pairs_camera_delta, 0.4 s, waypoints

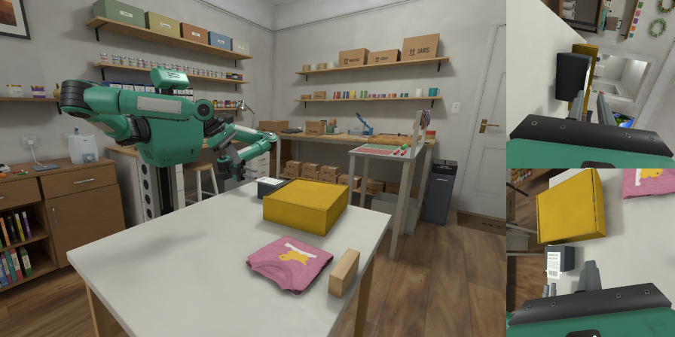R -57 -30 865, 54 80 27, -44 54 -72, 0. L 5 28 1147, 77 22 -59, 5 -96 -29, 24. Base. Camera 401, 0 -97 -25

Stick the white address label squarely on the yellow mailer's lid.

R: position x=+0 y=+0 z=+0 grip=+1 | L: position x=+0 y=+14 z=+2 rotation rx=-1.7 ry=+0.6 rz=-2.4
